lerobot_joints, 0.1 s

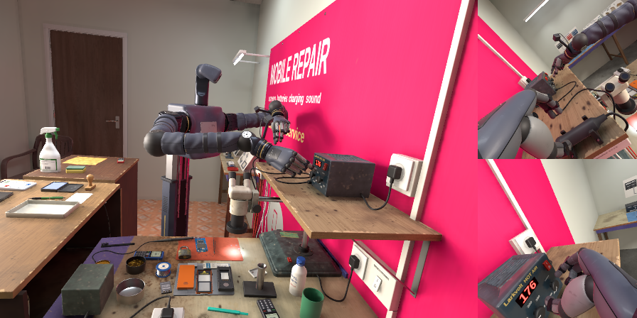R joints 79 49 -74 87 31 -36 121, 760 -226 441, 62 65 -44, 76 -64 14, 21, tips 15 21 124, 15 72 126, 7 43 74, -10 40 66, -22 39 60. L joints 103 53 -82 123 80 -50 32, 490 60 469, 23 -25 -94, -63 70 -34, 46, tips 15 -16 124, 24 -77 126, 6 -77 125, -10 -40 66, -21 -39 59. Torso joints 761. Base. Camera 1062 -1046 630, -56 80 -21, 80 59 9
{"right_j1.pos": 79.2, "right_j2.pos": 48.9, "right_j3.pos": -74.3, "right_j4.pos": 87.2, "right_j5.pos": 30.9, "right_j6.pos": -36.3, "right_j7.pos": 121.2, "right_grip.pos": 22, "right_thumb_x.pos": 14.6, "right_thumb_y.pos": 21.4, "right_thumb_z.pos": 124.2, "right_index_x.pos": 14.9, "right_index_y.pos": 72.4, "right_index_z.pos": 125.6, "right_middle_x.pos": 6.6, "right_middle_y.pos": 43.3, "right_middle_z.pos": 73.8, "right_ring_x.pos": -9.9, "right_ring_y.pos": 39.9, "right_ring_z.pos": 66.4, "right_little_x.pos": -21.6, "right_little_y.pos": 38.9, "right_little_z.pos": 59.7, "left_j1.pos": 103.3, "left_j2.pos": 52.5, "left_j3.pos": -82.3, "left_j4.pos": 122.6, "left_j5.pos": 80.2, "left_j6.pos": -49.6, "left_j7.pos": 31.6, "left_grip.pos": 48, "left_thumb_x.pos": 15.2, "left_thumb_y.pos": -16.0, "left_thumb_z.pos": 124.3, "left_index_x.pos": 23.6, "left_index_y.pos": -77.5, "left_index_z.pos": 125.5, "left_middle_x.pos": 6.0, "left_middle_y.pos": -77.0, "left_middle_z.pos": 125.0, "left_ring_x.pos": -10.2, "left_ring_y.pos": -40.3, "left_ring_z.pos": 66.1, "left_little_x.pos": -21.2, "left_little_y.pos": -39.2, "left_little_z.pos": 59.4, "t1.pos": 761.2, "forward.pos": 0.0, "left.pos": 0.0, "turn_left.pos": 0.0}

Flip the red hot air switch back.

{"right_j1.pos": 82.6, "right_j2.pos": 48.3, "right_j3.pos": -75.6, "right_j4.pos": 83.3, "right_j5.pos": 44.6, "right_j6.pos": -36.8, "right_j7.pos": 116.0, "right_grip.pos": 23, "right_thumb_x.pos": 14.7, "right_thumb_y.pos": 21.5, "right_thumb_z.pos": 124.2, "right_index_x.pos": 14.9, "right_index_y.pos": 72.3, "right_index_z.pos": 125.5, "right_middle_x.pos": 6.5, "right_middle_y.pos": 43.8, "right_middle_z.pos": 73.6, "right_ring_x.pos": -9.9, "right_ring_y.pos": 39.9, "right_ring_z.pos": 66.3, "right_little_x.pos": -21.4, "right_little_y.pos": 38.9, "right_little_z.pos": 59.7, "left_j1.pos": 103.3, "left_j2.pos": 52.6, "left_j3.pos": -82.3, "left_j4.pos": 122.6, "left_j5.pos": 80.2, "left_j6.pos": -49.6, "left_j7.pos": 31.5, "left_grip.pos": 48, "left_thumb_x.pos": 15.0, "left_thumb_y.pos": -15.7, "left_thumb_z.pos": 124.4, "left_index_x.pos": 24.3, "left_index_y.pos": -77.2, "left_index_z.pos": 125.5, "left_middle_x.pos": 6.0, "left_middle_y.pos": -76.9, "left_middle_z.pos": 125.0, "left_ring_x.pos": -10.3, "left_ring_y.pos": -40.1, "left_ring_z.pos": 65.6, "left_little_x.pos": -21.5, "left_little_y.pos": -39.2, "left_little_z.pos": 58.7, "t1.pos": 761.2, "forward.pos": 0.0, "left.pos": 0.0, "turn_left.pos": 0.0}
